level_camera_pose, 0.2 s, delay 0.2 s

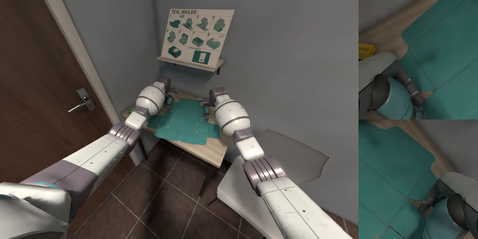R 201 614 674, -4 98 -19, 3 19 98, 37, tips 21 20 153, 21 99 155, 9 54 93. L -85 619 771, -14 94 -31, -27 -33 -90, 0, tips 22 -44 154, 25 -70 154, 8 -54 93. Base. Head 18 44. Camera 1423, 0 69 72, 100 0 0
R550654419496598481503519598037t500500500i500500500m500500500 L479655443486594469473467410000t500500500i500500500m500500500 B500500500 E500500

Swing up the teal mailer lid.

R545655400493598479517522596035i501496500 L478656435482594471461466415001t500500499i499494502
